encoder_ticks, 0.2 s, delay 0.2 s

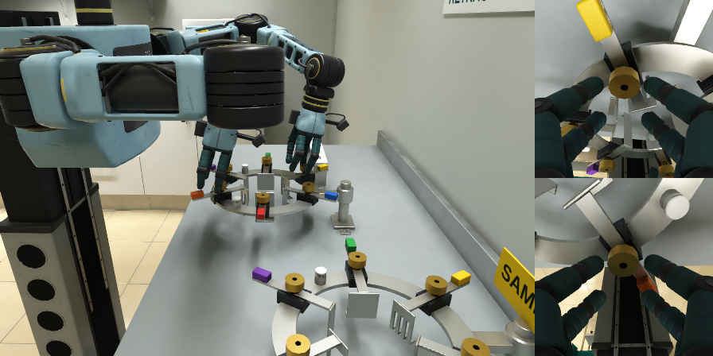R joints 93 16 -96 121 -77 81 14, 241 16 135, -24 0 -97, -1 -100 0, 34, tips 18 -25 131, 19 25 131, -19 24 131, -19 -25 131. L joints 103 35 -110 97 -68 82 -25, 432 123 135, -23 -3 -97, 14 -99 0, 34, tips 19 25 131, 19 -25 131, -19 -25 131, -19 25 131. Torso joints 704. Base. Camera 382 -721 452, -3 92 -39, 100 3 0
3103,2229,954,3424,1172,2965,2205,34,18,-25,131,19,25,131,-19,24,131,-19,-25,131,3223,2444,795,3156,1273,2979,1768,34,19,25,131,19,-25,131,-19,-25,131,-19,25,131,704,0,0,2048

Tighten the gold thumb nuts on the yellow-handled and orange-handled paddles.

3103,2151,956,3386,1153,3093,1661,34,18,-25,131,19,26,131,-19,24,130,-19,-25,131,3265,2525,750,3251,1255,2797,2463,34,19,25,131,19,-25,131,-19,-24,131,-19,25,131,704,0,0,2048
